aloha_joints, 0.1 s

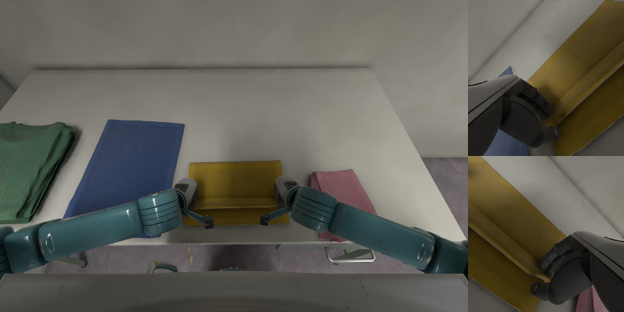R joints 22 37 -64 121 2 -82 70, 336 -131 831, -10 0 -100, 100 0 -10, 25, tips 15 27 124, 21 67 125, 4 67 125. L joints 28 37 -73 122 2 -84 76, 330 118 832, -9 0 -100, -100 0 9, 24, tips 15 -27 124, 21 -66 125, 4 -67 125. Torso joints 383. Base. Head 0 57. Camera 114 0 1425, 54 0 -84, 0 -100 0
[0.484, 0.644, -1.270, 2.121, 0.043, -1.461, 1.325, 0.25, 0.015, -0.027, 0.124, 0.021, -0.066, 0.125, 0.004, -0.067, 0.125, 0.378, 0.644, -1.125, 2.119, 0.032, -1.433, 1.213, 0.26, 0.015, 0.027, 0.124, 0.021, 0.067, 0.125, 0.004, 0.067, 0.125, 0.383, 0.000, 0.000, 0.000, 0.000, 0.999]

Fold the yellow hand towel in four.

[0.492, 0.642, -1.258, 2.122, 0.101, -1.479, 1.309, 0.31, 0.015, -0.025, 0.124, 0.021, -0.068, 0.125, 0.004, -0.069, 0.125, 0.389, 0.643, -1.113, 2.119, 0.091, -1.454, 1.196, 0.32, 0.015, 0.024, 0.124, 0.021, 0.070, 0.125, 0.004, 0.070, 0.125, 0.383, 0.000, 0.000, 0.000, 0.000, 0.998]
